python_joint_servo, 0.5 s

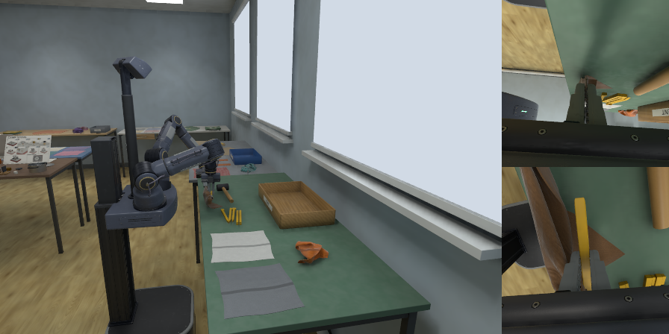R joints -14 75 50 89 -70 72 -173, 374 139 78, -1 -1 -100, 99 -12 -1, 11. L joints 67 41 27 104 5 58 -134, 343 316 70, 2 -75 -66, 100 3 0, 2. Torso joints 593. Base. Camera 312 -1622 688, 17 95 -25, 99 -17 0
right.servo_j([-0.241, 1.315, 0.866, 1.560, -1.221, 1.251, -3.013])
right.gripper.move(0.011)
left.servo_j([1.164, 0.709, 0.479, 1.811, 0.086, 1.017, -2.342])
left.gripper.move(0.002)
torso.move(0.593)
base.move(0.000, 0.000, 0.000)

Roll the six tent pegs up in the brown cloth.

right.servo_j([-0.241, 1.315, 0.866, 1.559, -1.221, 1.252, -3.014])
right.gripper.move(0.000)
left.servo_j([1.169, 0.715, 0.475, 1.767, 0.079, 1.057, -2.345])
left.gripper.move(0.000)
